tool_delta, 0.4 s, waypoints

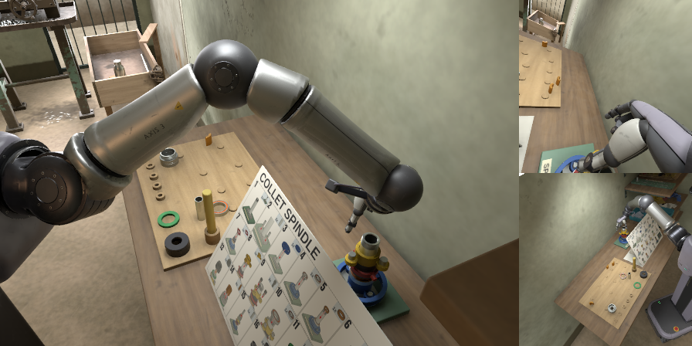R 183 524 527, -24 96 12, 38 -2 92, 49, tips 13 -3 105, 13 81 106, 5 36 62, -8 34 55. Base. Camera 730, -1 62 78, 100 1 0

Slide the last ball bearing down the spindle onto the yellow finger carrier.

R612574557520521451501t500500500i500500500m500501499r500500500 B500500500
